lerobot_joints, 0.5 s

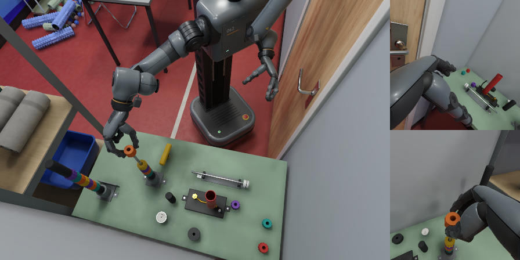R joints -12 66 50 116 43 -101 85, 401 -645 365, 51 3 -86, 5 -100 0, 31, tips 17 21 124, 25 69 125, 6 68 124, -14 43 56. L joints 151 35 -113 144 -146 58 33, 381 -99 265, 24 -83 -50, -97 -26 -3, 96, tips 17 13 122, 29 -106 124, 6 -107 125, -18 -107 121. Torso joints 580. Base. Camera 787 -549 1051, -43 16 -89, 49 87 -8
{"right_j1.pos": -12.4, "right_j2.pos": 66.3, "right_j3.pos": 50.3, "right_j4.pos": 116.3, "right_j5.pos": 42.7, "right_j6.pos": -101.1, "right_j7.pos": 85.1, "right_grip.pos": 32, "right_thumb_x.pos": 16.8, "right_thumb_y.pos": 21.2, "right_thumb_z.pos": 123.6, "right_index_x.pos": 25.5, "right_index_y.pos": 68.7, "right_index_z.pos": 125.1, "right_middle_x.pos": 5.6, "right_middle_y.pos": 68.0, "right_middle_z.pos": 124.3, "right_ring_x.pos": -13.6, "right_ring_y.pos": 42.9, "right_ring_z.pos": 56.4, "left_j1.pos": 150.9, "left_j2.pos": 35.4, "left_j3.pos": -112.6, "left_j4.pos": 143.8, "left_j5.pos": -145.9, "left_j6.pos": 58.4, "left_j7.pos": 32.7, "left_grip.pos": 100, "left_thumb_x.pos": 16.8, "left_thumb_y.pos": 12.6, "left_thumb_z.pos": 122.0, "left_index_x.pos": 29.1, "left_index_y.pos": -105.9, "left_index_z.pos": 123.5, "left_middle_x.pos": 5.6, "left_middle_y.pos": -106.9, "left_middle_z.pos": 124.6, "left_ring_x.pos": -18.0, "left_ring_y.pos": -107.0, "left_ring_z.pos": 121.0, "t1.pos": 580.5, "forward.pos": 0.0, "left.pos": 0.0, "turn_left.pos": 0.0}

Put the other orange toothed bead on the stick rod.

{"right_j1.pos": -16.5, "right_j2.pos": 58.4, "right_j3.pos": 47.0, "right_j4.pos": 120.0, "right_j5.pos": 37.2, "right_j6.pos": -95.3, "right_j7.pos": 85.6, "right_grip.pos": 17, "right_thumb_x.pos": 18.4, "right_thumb_y.pos": 39.1, "right_thumb_z.pos": 119.6, "right_index_x.pos": 24.5, "right_index_y.pos": 57.9, "right_index_z.pos": 122.3, "right_middle_x.pos": 5.6, "right_middle_y.pos": 61.5, "right_middle_z.pos": 122.1, "right_ring_x.pos": -13.4, "right_ring_y.pos": 42.5, "right_ring_z.pos": 56.4, "left_j1.pos": 150.9, "left_j2.pos": 35.4, "left_j3.pos": -112.5, "left_j4.pos": 143.8, "left_j5.pos": -145.9, "left_j6.pos": 58.4, "left_j7.pos": 32.7, "left_grip.pos": 100, "left_thumb_x.pos": 16.8, "left_thumb_y.pos": 12.6, "left_thumb_z.pos": 122.0, "left_index_x.pos": 29.1, "left_index_y.pos": -105.9, "left_index_z.pos": 123.5, "left_middle_x.pos": 5.6, "left_middle_y.pos": -106.9, "left_middle_z.pos": 124.6, "left_ring_x.pos": -18.0, "left_ring_y.pos": -107.0, "left_ring_z.pos": 121.0, "t1.pos": 580.5, "forward.pos": 0.0, "left.pos": 0.0, "turn_left.pos": 0.0}
